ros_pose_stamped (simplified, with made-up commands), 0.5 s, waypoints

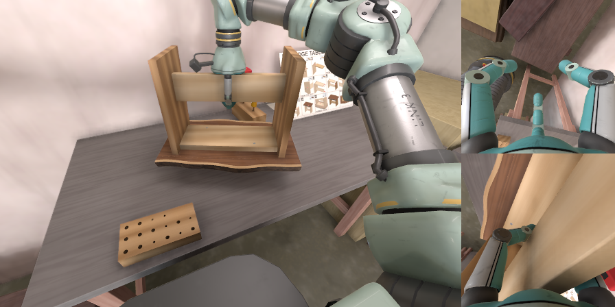R 586 -221 1084, -2 0 -100, 91 -42 -1, 0, tips 0 -10 145, 5 1 145, -4 1 146. L 366 747 996, -2 2 -100, 59 81 0, 75, tips 0 45 146, 39 -23 146, -39 -23 146. Base. Head -22 41. Camera 109 -32 1333, 70 -29 -66, -38 -93 0
right_pose: {position: {x: 0.5855, y: -0.2206, z: 1.0838}, orientation: {x: -0.841, y: -0.541, z: 0.007, w: 0.004}}
right_gripper: {position: 0.0000}
right_thumb: {thumb_x: 0.0000, thumb_y: -0.0096, thumb_z: 0.1449}
right_index: {index_x: 0.0050, index_y: 0.0013, index_z: 0.1446}
right_middle: {middle_x: -0.0040, middle_y: 0.0011, middle_z: 0.1460}
left_pose: {position: {x: 0.3662, y: 0.7472, z: 0.9957}, orientation: {x: -0.310, y: -0.951, z: -0.006, w: 0.013}}
left_gripper: {position: 0.0745}
left_thumb: {thumb_x: 0.0000, thumb_y: 0.0449, thumb_z: 0.1462}
left_index: {index_x: 0.0392, index_y: -0.0228, index_z: 0.1462}
left_middle: {middle_x: -0.0395, middle_y: -0.0227, middle_z: 0.1464}
base: {forward: 0.0000, left: 0.0000, turn_left: 0.000}
head: {pan: -0.385, tilt: 0.708}

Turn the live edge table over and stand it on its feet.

right_pose: {position: {x: 0.5829, y: -0.2193, z: 1.0645}, orientation: {x: -0.841, y: -0.541, z: 0.007, w: 0.005}}
right_gripper: {position: 0.0504}
right_thumb: {thumb_x: 0.0000, thumb_y: 0.0216, thumb_z: 0.1200}
right_index: {index_x: -0.0317, index_y: -0.0180, index_z: 0.1040}
right_middle: {middle_x: 0.0357, middle_y: -0.0203, middle_z: 0.0997}
left_pose: {position: {x: 0.3652, y: 0.7476, z: 0.9627}, orientation: {x: -0.310, y: -0.951, z: -0.006, w: 0.012}}
left_gripper: {position: 0.0744}
left_thumb: {thumb_x: 0.0000, thumb_y: 0.0451, thumb_z: 0.1462}
left_index: {index_x: 0.0391, index_y: -0.0226, index_z: 0.1462}
left_middle: {middle_x: -0.0397, middle_y: -0.0230, middle_z: 0.1464}
